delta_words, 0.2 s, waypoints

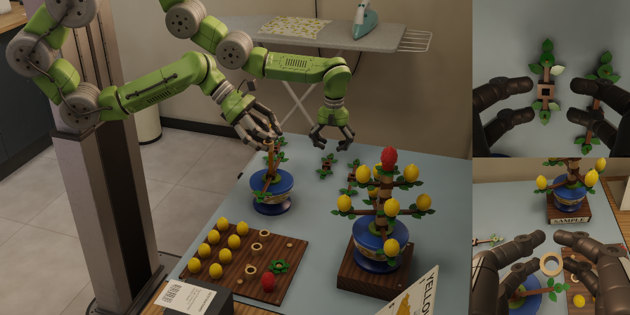R 53 626 1106, 70 63 -35, -44 -1 -90, 8, tips 18 -13 144, 18 10 143, -18 19 146, -18 -20 146. L 257 838 1403, 0 100 -1, 95 0 -33, 35, tips 18 26 131, 18 -26 130, -18 -25 130, -18 25 131. Base. Camera 899, -3 52 85, 100 5 0

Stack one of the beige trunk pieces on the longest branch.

R right 12 up 26 away 46 tipaway 1 ccw 6 close 1t500500500i500499500m500492498r500508498 L right 0 open 1t500500500i500500500m500500501r500500500 B500500500
